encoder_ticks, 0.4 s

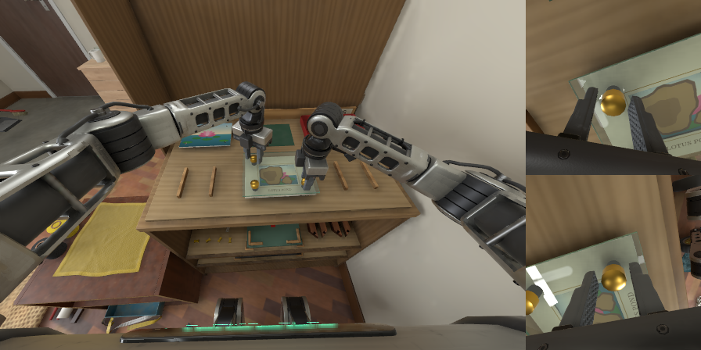R joints 54 32 -61 99 61 -101 149, 437 -139 849, 0 0 -100, -100 5 0, 36. L joints 76 5 -85 55 -103 85 -161, 539 21 849, 0 0 -100, -52 -86 0, 36. Torso joints 406. Base. Camera 116 -1 1273, 63 -1 -78, -2 -100 0
2659,2417,1350,3180,2744,900,3748,36,2912,2103,1077,2670,872,3013,213,36,406,0,0,2048

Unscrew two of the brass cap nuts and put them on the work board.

2667,2421,1339,3180,2752,907,3664,18,2910,2103,1082,2669,868,3015,304,18,406,0,0,2048
